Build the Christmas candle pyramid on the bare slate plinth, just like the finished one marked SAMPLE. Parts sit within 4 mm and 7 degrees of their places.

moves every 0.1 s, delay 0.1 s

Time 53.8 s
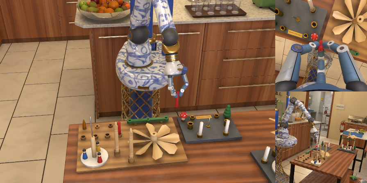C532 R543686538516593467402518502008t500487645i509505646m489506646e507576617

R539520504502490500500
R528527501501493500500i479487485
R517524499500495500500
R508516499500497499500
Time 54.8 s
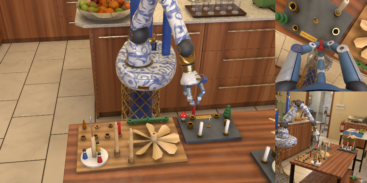C532 R560699539521594472402518488008t500487645i509505646m489506646e517582605

R498504499503500501500
R498507499503500501500
R499508500
R500508500501500500500
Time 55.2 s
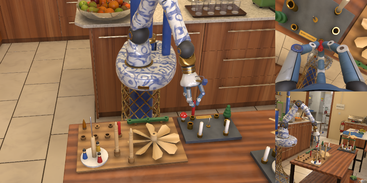C532 R559700539519595476402517488008t500487645i509505646m489506646e517583603

R500508500
R499508500
R500507500i480486485
R500508500
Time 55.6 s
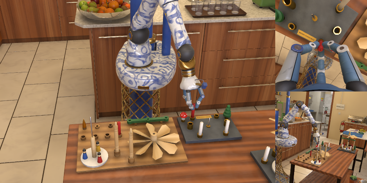C532 R559704539519595476402517488008t500487645i510505646m489506646e518584601

R500509500
R500508501
R500507501
hold
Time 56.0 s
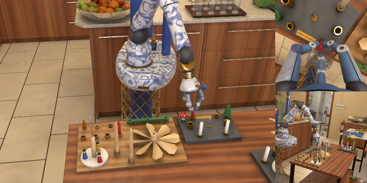C532 R559706539520595476402517488008t500487645i510505646m490506645e519585600

hold
R499502500t500513493i484490490m516491490
R499500500t500505498i494497497m506497497
Rt500499500i501500500m500501500
Rt500499500i501501500m499501500
Rt500498500i501501500m499501500
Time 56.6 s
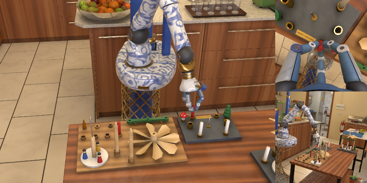C532 R559706539519595476402517488011t500485646i511505646m489507646e519585600

Ri502501500m498501500
Rt500496500i505503500m495503500
Rt500495500i506504500m494503500
hold
R500499500i503503501m497502501
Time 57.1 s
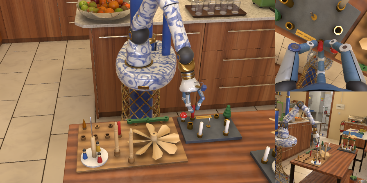C532 R559707539519595476402517488022t500480646i516508646m484509646e519585599

R500494500t500494501i507505501m494504501
R500487500
R499479500t500495500m495503500
R497473498499501500500
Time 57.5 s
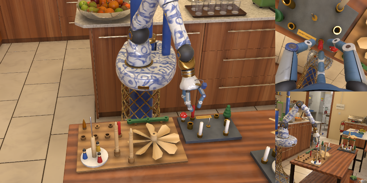C532 R559703539519595476402517488035t500474647i522513647m478513647e518584601

R487473496498504499500
R475477493498508499500
R463484489496511498500
R455491486494513498500
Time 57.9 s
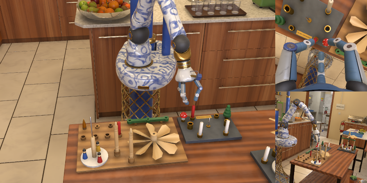C532 R551692537519594472402518496038t500473646i524514647m477514646e513580608

R450496485494514499500
R449499485496515500500
R450501484498516501500
R450501484499516501500
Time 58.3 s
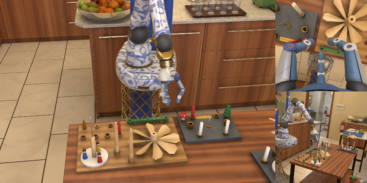C532 R530691530513591462403521516039t500473646i524514647m477514646e507577611

R450501484499516501500
R449502484500515501500
R450503484501515501500
R450503484502514501500
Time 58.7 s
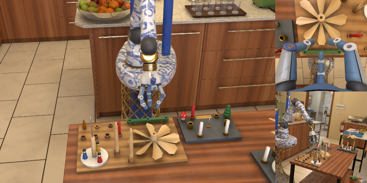C532 R508691522503591460410520538039t500473646i524514647m476514646e504578608

R449504484502513501500e487507483
R450505484501512500500e485508482
R456507486500510500500
R463508488499507500500
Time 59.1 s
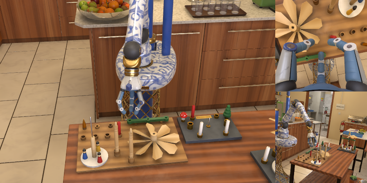C532 R486693515496593462418519555039t500473646i524514647m476514646e499582600

R474507492499504500500
R484504496499502500500
R494502498
hold
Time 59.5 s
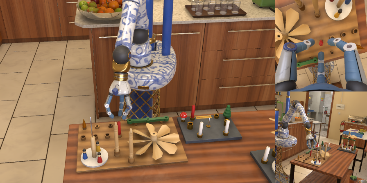C532 R476696512494592462422520559039t500473646i524514647m476514646e494584595

R500500500
hold
R500501500t500502500i497498499m502499500
R501506500t500504500i495497499m504498500
R501513501499501500500t500504500i495497500
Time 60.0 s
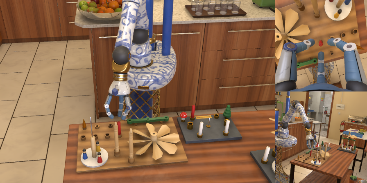C532 R476697511494592461422520559037t500474646i523513647m477513646e494585595

R501519501t500504500i496498500m504497500
R500521501499500500500t500504500i496498500m504497500
R500520500t500504500i496497500m504497500
R500516500t500504500i496497500m504498500
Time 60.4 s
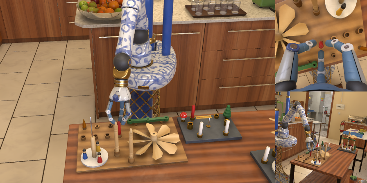C532 R476705512494592460422520559026t500479646i518510647m482510647e493587591

R500509500t500504500i496497500m504498500
Rt500504500i495498500m504498500
Rt500504500i495498500m504498500
Rt500504500i495498500m504497500
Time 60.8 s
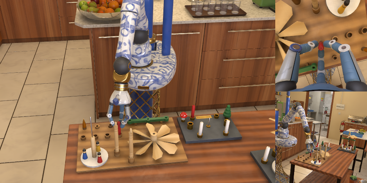C532 R476708512494592460422520559016t500483646i513507647m486508647e492589589

Rt500504500i495497500m504497500
Rt500503499i495497498m504497498
R500499501t500510495i486492491m513493492
R500495500t500517490i479487484m521488485
R501488500t500518489i477486482m523487483
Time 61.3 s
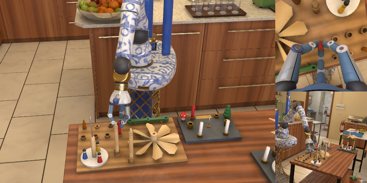C532 R476708512494592460422520559010t500486647i510506647m488506647e492589589

R504480501500499500500i478487483
R509474502501497500500
R522474504501493501500i479487484
R536476506502489502500
